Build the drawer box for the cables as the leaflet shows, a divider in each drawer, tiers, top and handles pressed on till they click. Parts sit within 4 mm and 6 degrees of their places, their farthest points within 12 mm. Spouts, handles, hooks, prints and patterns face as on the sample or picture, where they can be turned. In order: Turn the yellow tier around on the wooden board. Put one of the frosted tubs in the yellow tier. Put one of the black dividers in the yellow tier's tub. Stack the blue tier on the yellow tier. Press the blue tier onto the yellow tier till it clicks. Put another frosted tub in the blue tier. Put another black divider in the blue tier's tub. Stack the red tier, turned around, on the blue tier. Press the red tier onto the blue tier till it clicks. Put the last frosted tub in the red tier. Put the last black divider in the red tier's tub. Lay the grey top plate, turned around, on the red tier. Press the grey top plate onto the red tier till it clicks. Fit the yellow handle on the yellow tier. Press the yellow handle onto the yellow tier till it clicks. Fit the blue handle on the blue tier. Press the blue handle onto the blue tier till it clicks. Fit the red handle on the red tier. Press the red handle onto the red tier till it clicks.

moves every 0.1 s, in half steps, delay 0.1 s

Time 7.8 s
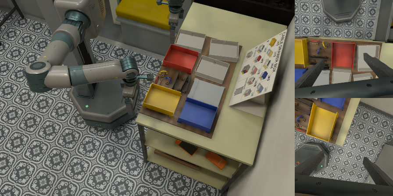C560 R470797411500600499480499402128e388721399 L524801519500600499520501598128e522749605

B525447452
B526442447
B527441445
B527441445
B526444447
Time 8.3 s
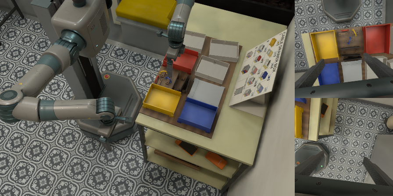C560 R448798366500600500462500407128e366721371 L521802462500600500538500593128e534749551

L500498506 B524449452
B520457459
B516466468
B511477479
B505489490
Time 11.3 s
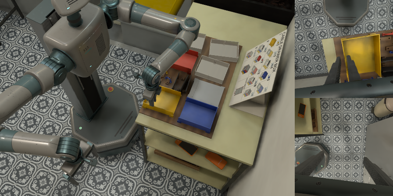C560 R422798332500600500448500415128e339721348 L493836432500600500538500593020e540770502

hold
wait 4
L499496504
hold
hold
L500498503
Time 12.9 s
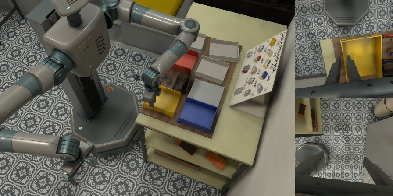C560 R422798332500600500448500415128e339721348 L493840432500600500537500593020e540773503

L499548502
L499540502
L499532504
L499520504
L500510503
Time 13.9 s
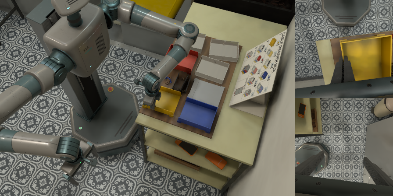C560 R422798332500600500448500415128e339721348 L493850432500600500537500593002e540779503

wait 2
L500484503
L500468503
L500436503
L500408503500498500500
L503390500500492500500
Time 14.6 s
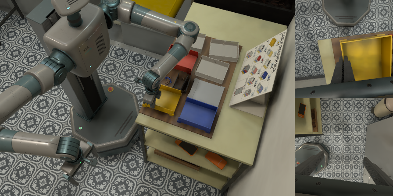C560 R422798332500600500448500415128e339721348 L493844432500600500537500593002e540777503

L507390495500482500500
L513422488500470500500
L519458485500460500500
L524486484500454500500
L526498486500450500500e500492497
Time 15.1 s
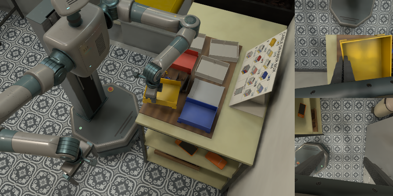C560 R422798332500600500448500415128e339721348 L496828430500600500517500599002e540766502

L527500487500450500500
L528500490500450500500
L529500491498450499500
L531500492498450499500
L531500495498450499500
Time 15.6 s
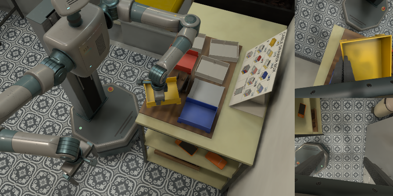C560 R422798332500600500448500415128e339721348 L502828427500600500481500598002e541765502

L531500498500450500500
L531500501500450500500
L531500504500450500500
L530500505500450500500
L530498508500450500500
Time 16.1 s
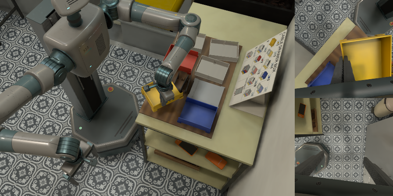C560 R422798332500600500448500415128e339721348 L508829426500600500447500585002e542765505

L529498509500450500500
L529498512500450500500
L528500514500450500500
L528500517501450498500
L527500518501450498500
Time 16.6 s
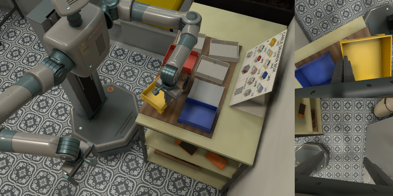C560 R422798332500600500448500415128e339721348 L514829428500600500423500564002e543765508

L525500520500450500500
L524500521500450500500
L523500523500450500500
L520500526500452500500
L519500527500452500500
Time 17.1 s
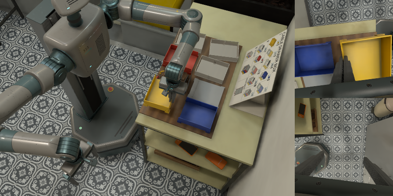C560 R422798332500600500448500415128e339721348 L519829432500600500405500532002e544766512

L517500529500450500500
L515500529500450500500
L513500530500450500500
L512500532500450500500
L509500532500450500500
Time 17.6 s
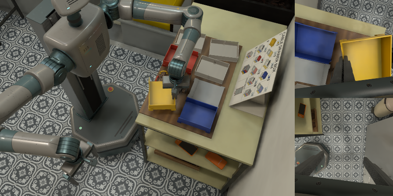C560 R422798332500600500448500415128e339721348 L523830437500600500400500497002e545766518

L505502534500450500500
L502502534500450500500
L502500534500450500500
L499500534500450500500e503496524
L498500533502450501500
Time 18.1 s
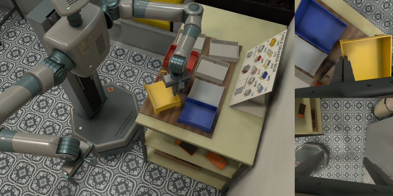C560 R422798332500600500448500415128e339721348 L524830443500600500408500462002e547767525

L495500533502450501500
L494502534500450500500
L489500533500452500500
L488500532500452500500
L486500531500450500500
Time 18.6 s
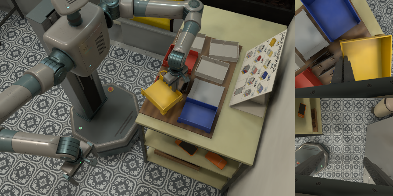C560 R422798332500600500448500415128e339721348 L523831450500600500427500432002e547767530

L485502529500450500500
L482508530500450500500
L482518527499454502500
L484546521499464502500
L488570514499478502500e498540506
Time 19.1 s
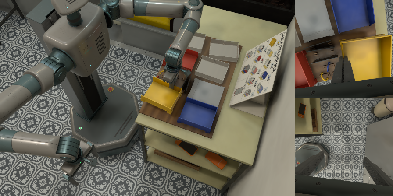C560 R422798332500600500448500415128e339721348 L520833455500600500455500411002e547768535

L493574508
L499558504500496500500
L500534503
hold
hold
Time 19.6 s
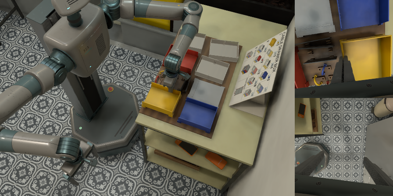C560 R422798332500600500448500415128e339721348 L519845456500600500461500408002e547775536

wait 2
L499504502
L499510502
L497514503
L497514503
L499514502
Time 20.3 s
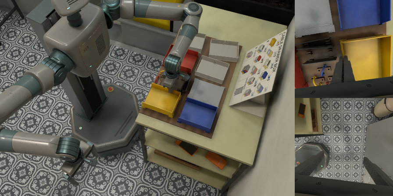C560 R422798332500600500448500415128e339721348 L519847456500600500461500408002e547776536

L499512502
L499510502
L500506503
hold
L500500503
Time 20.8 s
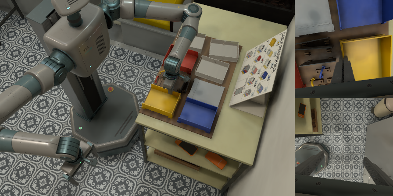C560 R422798332500600500448500415128e339721348 L518850456500600500461500408002e547778536

hold
hold
L499498502500500500515
hold
hold
hold
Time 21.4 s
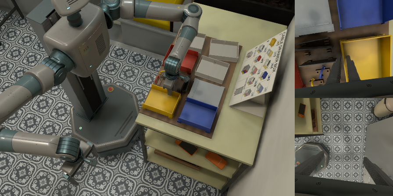C560 R422798332500600500448500415128e339721348 L519850456500600500461500408017e547778536

L500492503
L500482503
L500456503
L499426502
L511406509500494500500
L530404524500486500500
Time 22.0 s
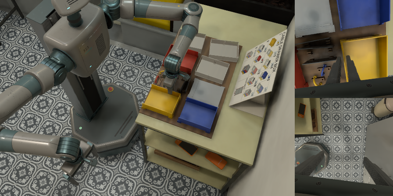C560 R422798332500600500448500415128e339721348 L519844456500600500461500408017e547775536

L555426540500474500500
L577458557500462500500e501472575
L592488568502456501500e497488580
L600502571500452500500e494494585
L601508573500452500500
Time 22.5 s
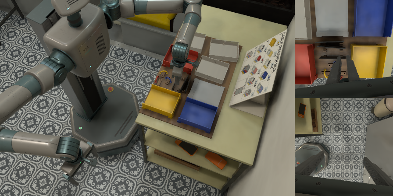C560 R422798332500600500448500415128e339722348 L530831464500600500479500402017e548767547

L601510573500452500500
L601508573500452500500
L601508573500452500500
L601508573501450498500
L600508571501450498500
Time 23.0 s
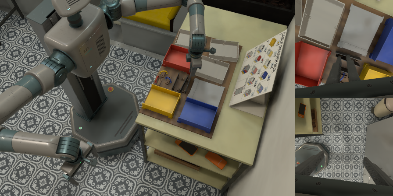C560 R422798332500600500448500415128e338722349 L551833478499600500513500401017e545768563

L600508571500450497500
L601508573500452497500e490500536
L601508573500452497500e489500533
L601508573501452498500e492496525
L600510571501452498503
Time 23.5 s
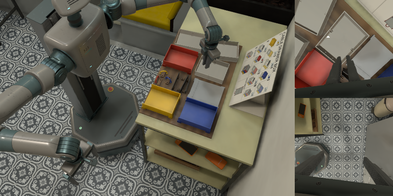C560 R422798332500600500448500415128e338721348 L572835492499600500547500412017e543769572

L602510571501452498500
L601508570500452497500
L601508570500452497500
L600508571500450497500
L600508571501450498500
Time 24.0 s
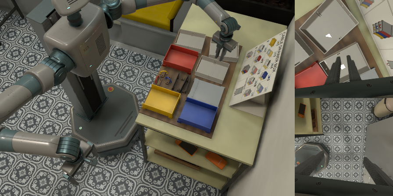C560 R422798332500600500448500415128e338721348 L593837506499600500574501433020e542769575

L600508571501452498500
L601508570501452498500
L599508569500454497500
L592506565500456497500
L577504554500462497500
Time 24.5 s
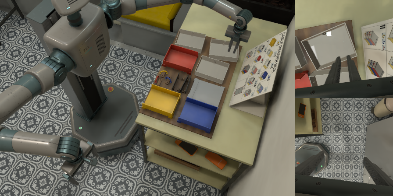C560 R422798332500600500448500415128e338721348 L614839521499600500593501462020e544770569

L556502539501472498500
L534500522503482497500
L516500512
hold
hold
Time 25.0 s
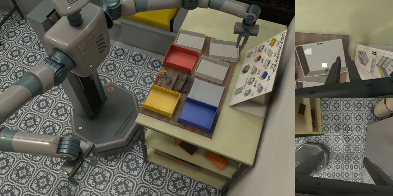C560 R422798332500600500448500415128e338721348 L626841529499600500598501481020e546770559

hold
hold
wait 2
L496496499
hold
hold
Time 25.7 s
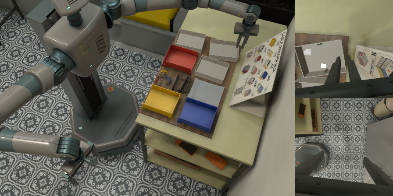C560 R422798332500600500448500415128e338721348 L626841529500600500598500481020e546770559

L496498502
hold
hold
hold
L497508500
L497520500
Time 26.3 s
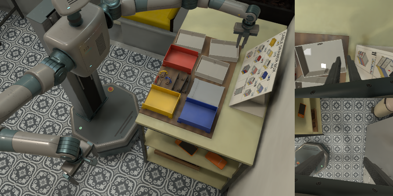C560 R422798332500600500448500415128e338721348 L626840529500600500598500481020e546770560

L497534500
L497544500
L497548500
L497546500
L497540500
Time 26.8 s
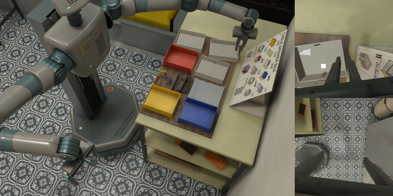C560 R422798332500600500448500415128e338721348 L626848529500600500598500481020e546773559

L497532500
L499518502
hold
L497502503
L496500502500500500480
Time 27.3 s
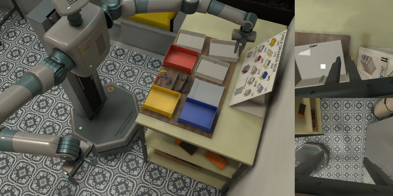C560 R422798332500600500448500415128e338721348 L626854529500600500598500481020e546777557

hold
hold
hold
L499498502
hold
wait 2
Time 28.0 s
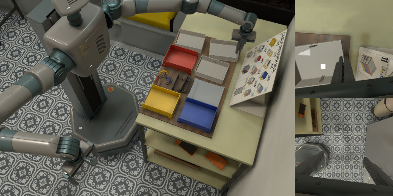C560 R422798332500600500448500415128e338721348 L626854529500600500598500481002e546777558

L497484500
L497468500
L497434500
L494408500499502502500
L486388488499508502500
L474390475499516502500
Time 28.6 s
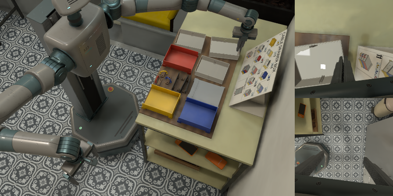C560 R422798332500600500448500415128e338721348 L626846528500600500598500481002e546773559

L459420453500530500500
L443456437500540500500
L434484426500546500500
Re506496500 L428496424499548502500e497496513
L424498423499550502500
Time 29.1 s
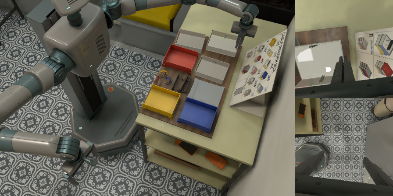C560 R422798332500600500448500415128e338721348 L618831519501600500592499461002e545766564

L421498426499550502500
L419498429500550503500
L418498430500550503500
L416498429500550503500
L415498430499550502500
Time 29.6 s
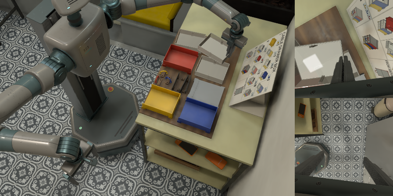C560 R422798332500600500448500415128e339721348 L602831503500600500573500431002e544766567

L414498435499550502500
L411498438499550502500
L410498439499550502500
L408498441499550502500
L408498444499550502500
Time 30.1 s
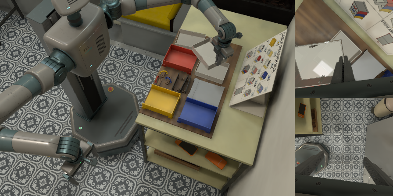C560 R422798332500600500448500415128e339721348 L585831490500600500544500410002e545767565

L409498446502550501500
L409498449502550501500e507494471
Re504502498 L408498451502550501500e505496470
L408498454499550502500
L407498458499550502500
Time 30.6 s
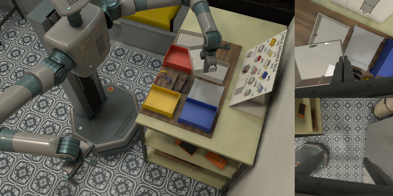C560 R422798332500600500448500415128e339722349 L566831478500600500509500400002e546767561

L407498461499550502500
L407498464499550502500
L407498466502550501500
L409500468502550501500
L409498471502550501500
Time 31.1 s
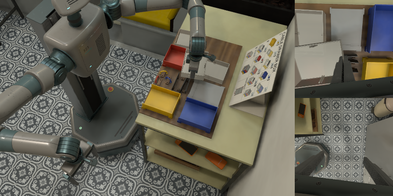C560 R422798332500600500448500415128e338722348 L547831469500600500474500404002e547767555

L412498473500550500500
L412498476499550502500
L413498477499550502500
L414498480499550502500e501496453
L417498483500550500500
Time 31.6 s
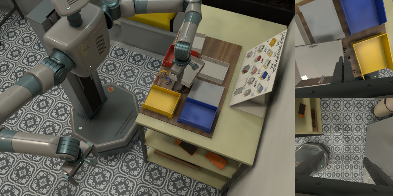C560 R422798332500600500448500415128e339722348 L529831463500600500441500419002e548768546

L418498484500550500500
L421500487500548500500
L423498488502548501500
L426498491502550501500
L426498491500550500500
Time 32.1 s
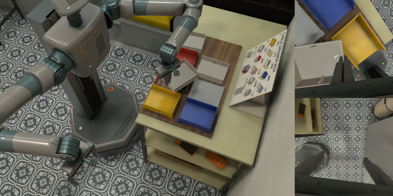C560 R422798332500600500448500415128e339721348 L512831459500600500417500444002e548767537

L430498492499550502500
L432498493499550502500
L434498493500550500500
L437498493500550500500
L439498494500550500500
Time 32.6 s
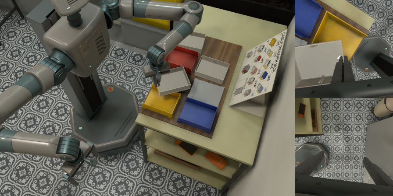C560 R422798332500600500448500415128e339721348 L496831457500600500402500481002e546768524

L443498495500550500500e491498452
L446500495500550500500e490496451
L449500495500548500500
L451500495500548500500
L454506494500546500500
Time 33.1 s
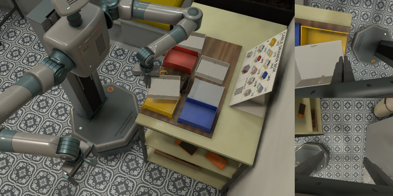C560 R422798332500600500448500415128e339722348 L486832456500600500401500513002e545767516

L461514495499542502500
L473526498499530502500
L486530498
L494524500500506500500
hold
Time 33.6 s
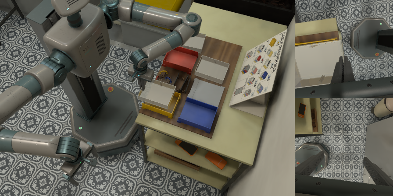C560 R422798332500600500448500415128e339722348 L479836454500600500408500539002e543771510

L500504503
hold
hold
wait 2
L502498504
hold
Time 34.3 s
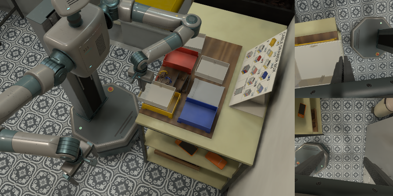C560 R422798332500600500448500415128e339722348 L479837454500600500408500539002e543772510

hold
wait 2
L500502503498500496500
L497508503497500495500
L497516503495500493500
L497522503
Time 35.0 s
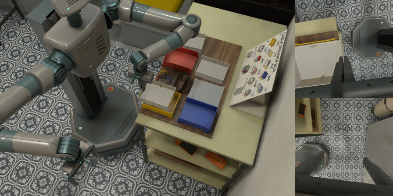C560 R422798332500600500448500415128e339722348 L479837454501600500408501539002e543772510

L500528503498500499500
L500532503500500503500
L502538501502500504500
L504542501502500504500
L508542499
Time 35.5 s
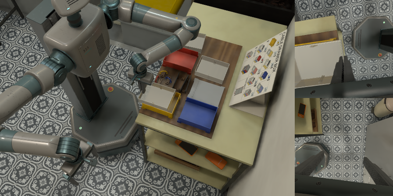C560 R422798332500600500448500415128e339722348 L479844454501600499408502539002e543777510

L514540496
L519528493
L524516491
L525506493
L521500494e505492512
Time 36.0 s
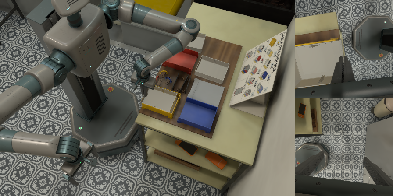C560 R422798332500600500448500415128e339722348 L483851453500600500408500539002e543782513

L514498496e502490504
hold
hold
hold
L500498503500500500515
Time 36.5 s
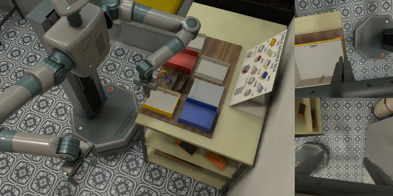C560 R422798332500600500448500415128e339721348 L485851452500600500408500539002e543781514

hold
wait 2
L499498502
L499488502
L499474502
L499446502
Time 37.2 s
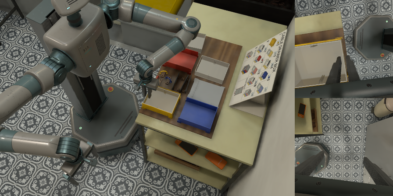C560 R422798332500600500448500415128e339721348 L485851452500600500408500539017e543780514

L502422504
L518408513
L537412527
L565446544
L589482559500500500497
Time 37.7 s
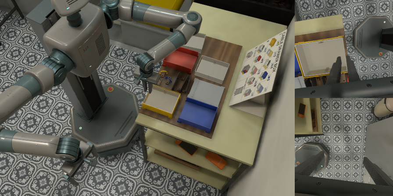C560 R422798332500600500448500415128e339721348 L488837453500600500408501539017e545771516

L604512567
L609524569e510506631
L611528571
L609528569
L602524566
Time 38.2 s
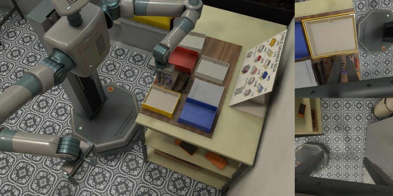C560 R422798332500600500448500415128e339721348 L508837465500600500408500539014e548770541

L590522558501500498497
L570516545501500498497
L549512532
L525506520
L511502509
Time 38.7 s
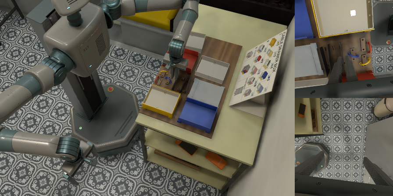C560 R422798332500600500448500415128e338721348 L525842476500600500408500539011e546772558

hold
hold
L499506502
L499516502
L499530502
L500540500
